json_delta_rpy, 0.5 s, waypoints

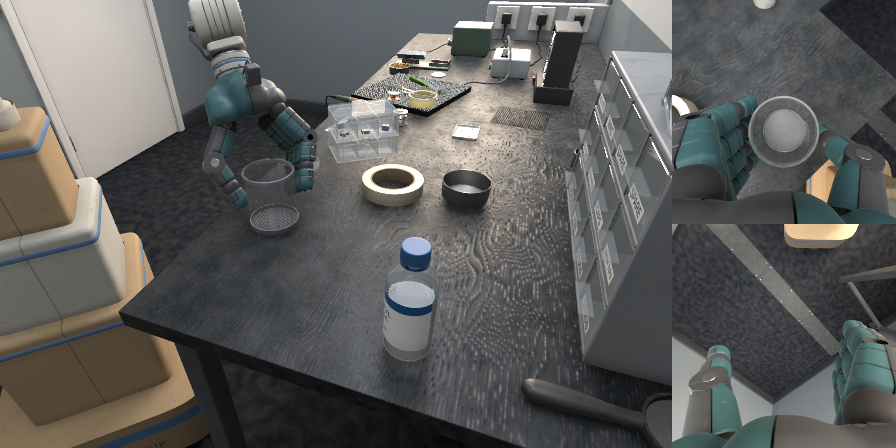R 661 -241 297, 0 0 -100, 0 100 0, 156, tips 0 -96 181, 43 93 184, 14 93 184, -14 93 184, -43 93 184. L 366 447 67, 54 4 -84, 8 -100 0, 73, tips 0 51 180, 43 -47 184, 14 -47 184, -14 -47 184, -43 -47 184. Camera 952 325 402, -76 31 -58, 40 92 -3

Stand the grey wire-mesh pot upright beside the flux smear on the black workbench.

{"right": {"position": {"x": -0.1, "y": -0.1, "z": 0.1}}, "left": {"position": {"x": -4.2, "y": 1.1, "z": 13.9}, "grip": 0.56, "thumb": {"thumb_x": 0.0, "thumb_y": 10.6, "thumb_z": 0.0}, "index": {"index_x": 0.0, "index_y": -10.6, "index_z": 0.0}, "middle": {"middle_x": 0.0, "middle_y": -10.6, "middle_z": 0.0}, "ring": {"ring_x": 0.0, "ring_y": -10.6, "ring_z": 0.0}, "little": {"little_x": 0.0, "little_y": -10.6, "little_z": 0.0}}}
